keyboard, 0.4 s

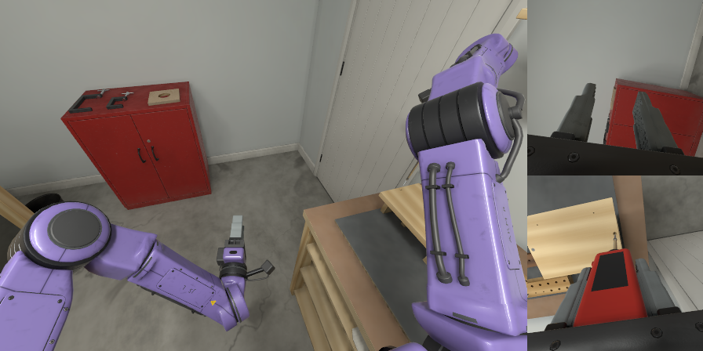R 471 333 495, 1 100 0, -26 0 97, 46. L -74 528 352, 0 -2 100, 0 100 2, 44. Base. Head -15 43. Camera 655, 0 68 73, 100 0 0

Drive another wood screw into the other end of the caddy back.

R> a1 f3 x10
